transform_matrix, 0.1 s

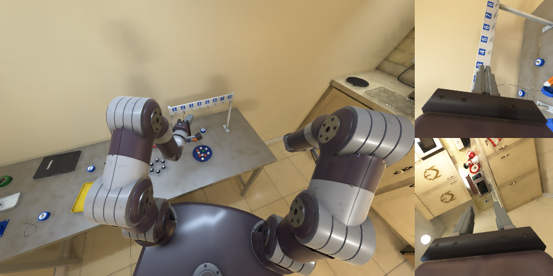R 443 -460 333, 36 -91 -19, 14 25 -96, 46. L 515 172 298, 99 -10 -5, -6 -5 -100, 2. Base. Head 9 51. Camera 17 11 776, 62 9 -78, 15 -99 0
right matrix: -0.921 0.141 0.363 0.443 -0.321 0.251 -0.913 -0.460 -0.220 -0.958 -0.186 0.333; gripper: 0.046
left matrix: -0.100 -0.057 0.993 0.515 -0.994 -0.048 -0.103 0.172 0.053 -0.997 -0.052 0.298; gripper: 0.002
base: 0.000 0.000 0.000
head: 0.149 0.893

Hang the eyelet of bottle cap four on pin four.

right matrix: -0.921 0.142 0.362 0.444 -0.321 0.250 -0.914 -0.460 -0.220 -0.958 -0.185 0.333
left matrix: -0.216 0.038 0.976 0.533 -0.969 -0.131 -0.209 0.145 0.120 -0.991 0.065 0.290; gripper: 0.000
base: 0.000 0.000 -0.001
head: 0.146 0.893
